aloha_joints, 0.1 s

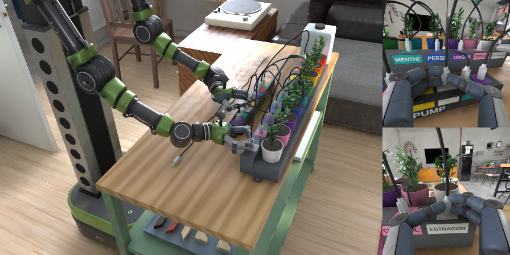R joints -4 19 47 117 -40 -37, 752 -120 896, 100 -1 -2, -1 -100 5, 4, tips 0 -9 126, 12 13 131, -12 12 131. L joints 4 6 59 101 -60 -27, 641 117 858, 96 -26 -5, -26 -96 -4, 4, tips 0 9 127, 12 -13 131, -12 -13 132. Torso joints 678. Base. Camera 1023 -960 1627, -40 69 -61, 88 47 -6
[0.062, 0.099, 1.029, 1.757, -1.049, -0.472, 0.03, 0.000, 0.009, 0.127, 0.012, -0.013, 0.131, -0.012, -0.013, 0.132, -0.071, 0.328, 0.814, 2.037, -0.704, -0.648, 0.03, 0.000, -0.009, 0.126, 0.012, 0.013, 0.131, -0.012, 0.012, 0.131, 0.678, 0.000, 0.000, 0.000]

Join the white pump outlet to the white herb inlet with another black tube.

[0.062, 0.106, 0.986, 1.766, -1.052, -0.491, 0.00, 0.000, -0.009, 0.113, 0.012, 0.006, 0.119, -0.012, 0.006, 0.119, -0.072, 0.343, 0.754, 2.068, -0.714, -0.683, 0.00, 0.000, 0.009, 0.113, 0.012, -0.006, 0.120, -0.012, -0.005, 0.120, 0.676, 0.000, 0.000, 0.000]
